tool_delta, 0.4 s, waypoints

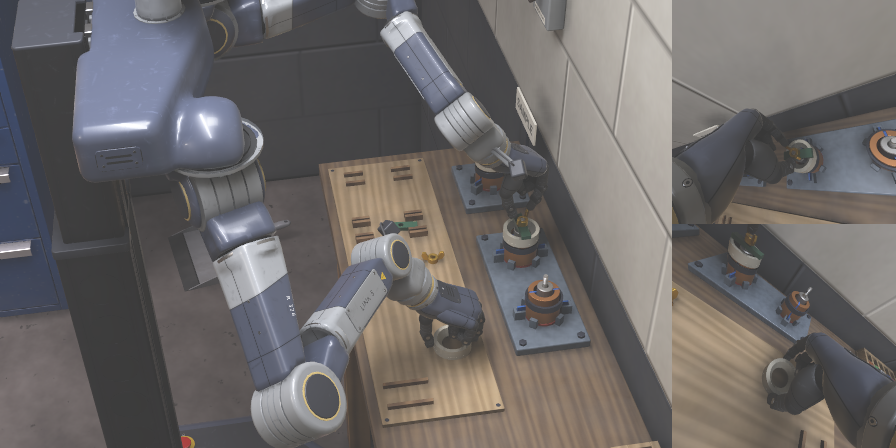R 126 1281 1233, -1 100 5, 99 0 14, 37, tips 15 11 124, 15 81 125, 6 45 65, -10 42 57, -21 41 52. L 253 1179 1425, 0 100 0, -87 0 -50, 11, tips 15 -29 124, 15 -65 125, 6 -44 74, -9 -40 66, -22 -39 59. Base. Camera 1299, -3 64 76, 100 5 0

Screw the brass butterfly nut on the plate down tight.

R500500500499499499486t500508499i500493500m500500500r500499501l501499501 L500500500499500448499t500500500i500500500m500501499r500500500l500500500 B500500500
